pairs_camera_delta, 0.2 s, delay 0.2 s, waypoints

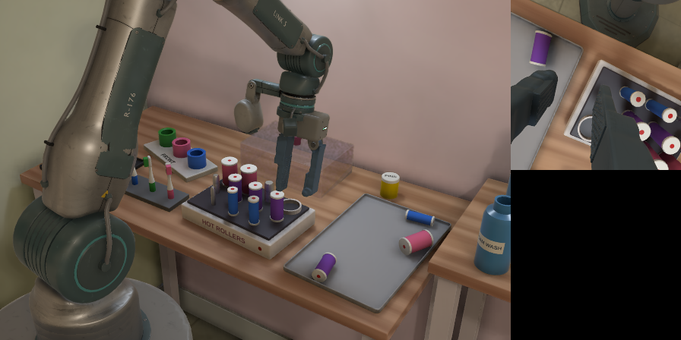R 56 27 1197, -13 94 32, -88 -26 40, 41. Base. Camera 780, -2 -86 -51

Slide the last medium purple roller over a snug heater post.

position x=+31 y=+46 z=-31 rotation rx=+14.1 ry=+3.3 rz=-8.0 | base forward=+0 left=-1 turn_left=+0.0
